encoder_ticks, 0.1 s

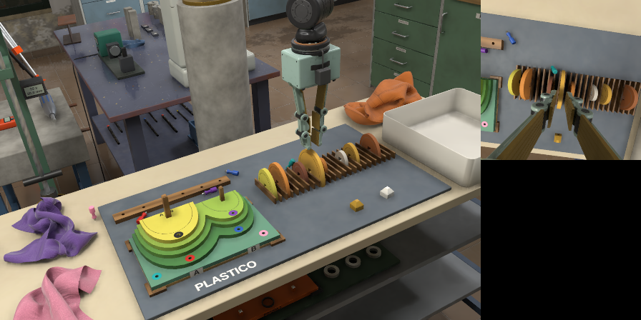R joints -9 44 113 0 24 31, 734 110 135, 0 0 -100, -38 -93 0, 20. Torso joints 240. Camera 116 1029 751, 59 -62 -52, -75 -65 -9
1948,2546,3328,2051,2316,2399,20,240

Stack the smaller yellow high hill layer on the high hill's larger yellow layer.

1948,2548,3328,2051,2314,2400,20,240
